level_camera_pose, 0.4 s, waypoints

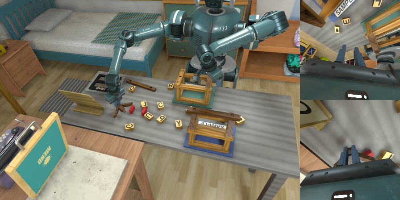R -308 929 911, -9 99 9, 71 0 71, 11. L 240 737 819, 36 92 13, -35 0 94, 25. Base. Camera 1001, -8 70 70, 99 12 0
R423732478491599509571500571011 L560684455536592513465500594025 B500500500

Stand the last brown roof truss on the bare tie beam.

R438723483488594531593500537000
